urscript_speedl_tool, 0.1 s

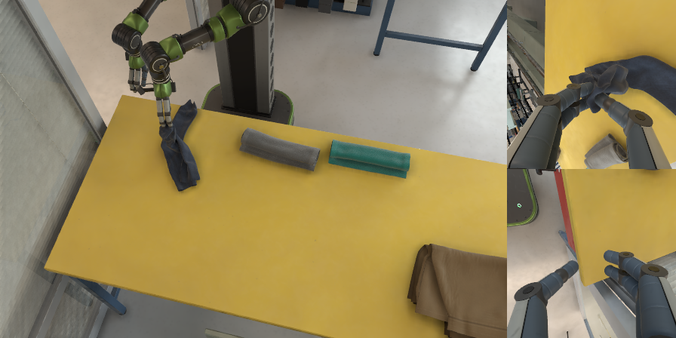R -476 1456 1147, -9 91 -40, -22 -41 -89, 34, tips 0 -26 145, 12 25 146, -12 25 147. L -336 1356 913, 3 74 -67, -3 67 74, 0, tips 0 10 145, 12 -5 147, -12 -5 147. Base. Camera 2328, -3 88 47, 100 3 0

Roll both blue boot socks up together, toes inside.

speedl(in_tool([0.000, 0.000, 0.000, 0.00, 0.00, 0.00]), a=5) # right
rq_move(186) # right
set_thumb([0.000, 0.000, 0.000]) # right
set_index([0.000, 0.000, 0.000]) # right
set_middle([0.000, 0.000, 0.000]) # right
speedl(in_tool([0.001, 0.087, -0.008, -0.16, 0.14, 0.14]), a=5) # left
rq_move(255) # left
set_thumb([0.000, 0.000, 0.000]) # left
set_index([0.000, 0.000, 0.000]) # left
set_middle([0.000, 0.000, 0.000]) # left
set_base([0.000, 0.000, 0.00])
